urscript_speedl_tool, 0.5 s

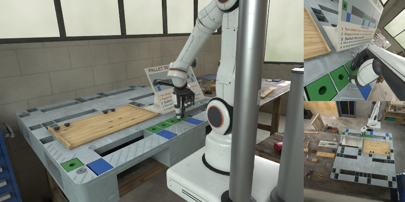R 130 390 1044, 0 100 1, 31 0 95, 33, tips 22 39 177, 33 94 178, 9 94 177, -14 57 93, -31 55 84. Base. Camera 1396, -2 28 96, 100 6 0

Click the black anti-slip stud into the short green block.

speedl(in_tool([-0.001, -0.002, 0.026, 0.00, 0.00, 0.00]), a=5)
rq_move(191)
set_thumb([0.000, 0.000, 0.000])
set_index([0.001, 0.002, 0.002])
set_middle([0.000, 0.002, 0.001])
set_ring([0.000, 0.000, 0.000])
set_little([0.000, 0.000, 0.000])
set_base([0.000, 0.000, 0.000])
